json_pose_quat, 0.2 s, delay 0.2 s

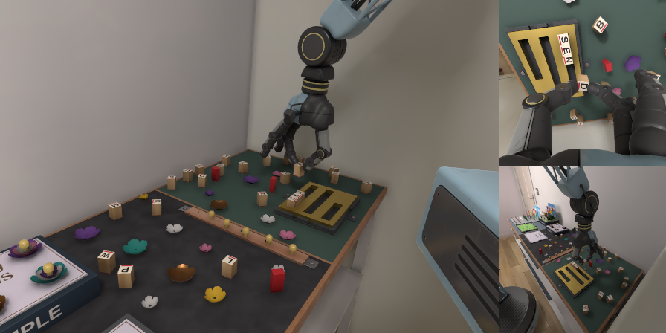R 688 297 104, 7 4 -100, 61 79 7, 14, tips 0 -20 175, 30 98 175, 0 17 177, -30 98 175. Base. Camera -102 374 394, 93 6 -37, 9 -99 6
{"arm": {"position": [0.688, 0.297, 0.104], "rotation": [0.026, 0.322, 0.946, 0.029], "gripper": 0.014, "thumb": [0.000, -0.020, 0.175], "index": [0.030, 0.098, 0.175], "middle": [0.000, 0.017, 0.177], "ring": [-0.030, 0.098, 0.175]}, "base": [0.000, 0.000, 0.000]}

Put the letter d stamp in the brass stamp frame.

{"arm": {"position": [0.666, 0.282, 0.083], "rotation": [0.017, 0.212, 0.977, 0.028], "gripper": 0.000, "thumb": [0.000, -0.003, 0.168], "middle": [0.000, -0.011, 0.164]}}
